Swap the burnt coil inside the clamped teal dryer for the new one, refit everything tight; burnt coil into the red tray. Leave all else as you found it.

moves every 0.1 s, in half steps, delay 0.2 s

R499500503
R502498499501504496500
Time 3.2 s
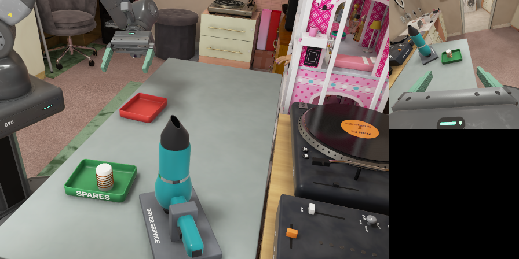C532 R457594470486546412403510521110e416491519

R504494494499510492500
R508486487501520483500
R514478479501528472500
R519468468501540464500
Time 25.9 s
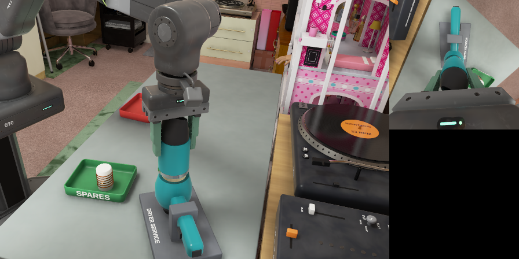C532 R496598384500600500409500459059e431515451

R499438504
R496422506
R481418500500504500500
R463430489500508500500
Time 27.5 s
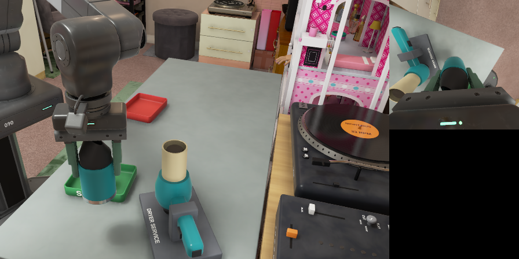C532 R462607369499600500401499485059e416508443

R499570504
R499550504
R499532504
R499520504
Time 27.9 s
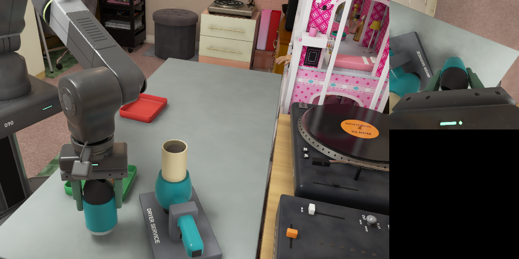C532 R462625369499600500401499485059e420514439

R499510503
R499502503
hold
hold
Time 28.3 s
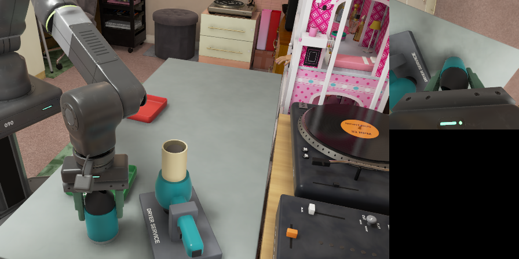C532 R462628368499600500401499485059e420515438

R499500504500502500523
hold
hold
hold
hold
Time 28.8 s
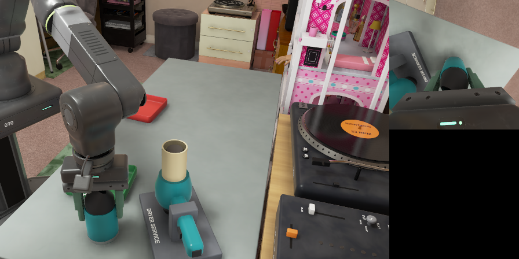C532 R462628369500600500401500486066e420515438

hold
R499492503
R499478503
R499456504
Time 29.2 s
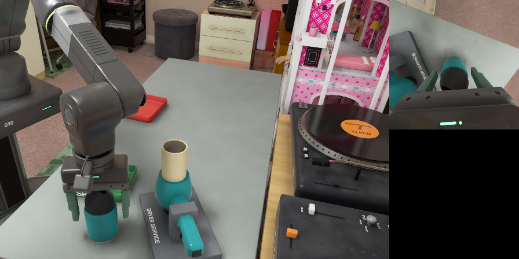C532 R462628368500600500401500486082e420515438

R499436504
R499420504
R501412504498498501500
R511412507495496497500
